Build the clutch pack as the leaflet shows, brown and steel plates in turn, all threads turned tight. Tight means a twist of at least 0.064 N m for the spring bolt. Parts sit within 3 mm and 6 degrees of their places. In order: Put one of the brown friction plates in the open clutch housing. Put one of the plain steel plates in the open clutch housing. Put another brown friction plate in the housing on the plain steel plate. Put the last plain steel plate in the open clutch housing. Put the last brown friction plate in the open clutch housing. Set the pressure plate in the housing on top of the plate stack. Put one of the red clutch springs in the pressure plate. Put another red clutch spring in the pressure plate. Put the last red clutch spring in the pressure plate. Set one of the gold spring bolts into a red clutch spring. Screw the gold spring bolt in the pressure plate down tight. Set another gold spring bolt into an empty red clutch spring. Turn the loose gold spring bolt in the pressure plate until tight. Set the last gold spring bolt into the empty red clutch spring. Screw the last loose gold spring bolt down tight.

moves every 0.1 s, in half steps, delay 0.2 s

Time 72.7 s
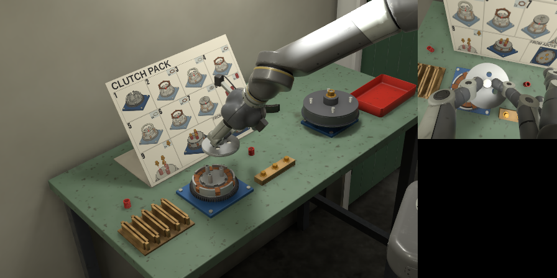C533 R492692536455581537564500576014t500480676i530608670m500517678r470608669e606590488

R491512484
R499504496
hold
hold
hold
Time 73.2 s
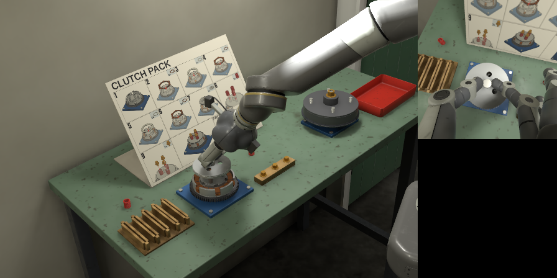C533 R488697529454581536563501578014t500480676i530608670m500517678r470608669e603591486

hold
R500504500
R502508501
R502510501
R500510500
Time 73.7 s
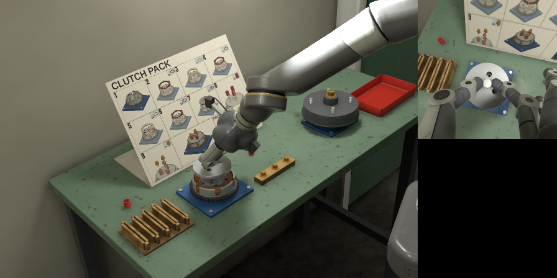C533 R488698529454581536563501578014t500480676i530608670m500517678r470608669e602591486

R500512500
R500516500
R502516499502500499500
R502516499
hold
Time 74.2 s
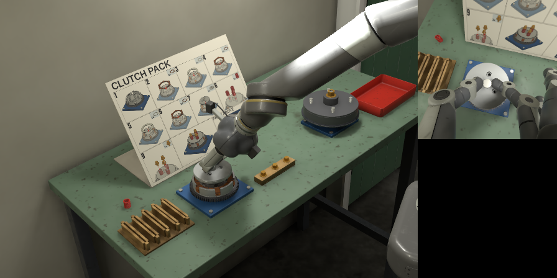C533 R488702529455581537563500578014t500480676i530608670m500517678r470608669e600591486

hold
R500506500m500496499r500500501
Rt500501500m500499500r500500501
R500504500499502498500t500499500m500501500r500499500
Rt500497500m500502499r500499500
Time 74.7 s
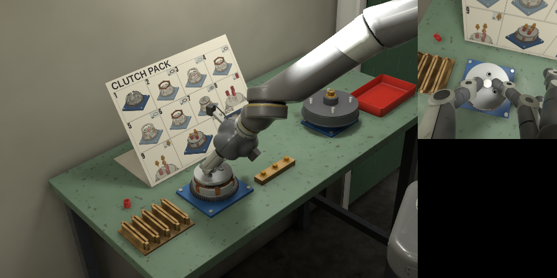C533 R488702529454581537563501577014t500480676i530608670m500518679r470609669e599591485

Rt500496500m500503499
R502504499t500494501m500504500
Rt500492500i500508494m500505500r500509494
Rt500492501i500512491r500511492
Rt500493501i500512491r500513491
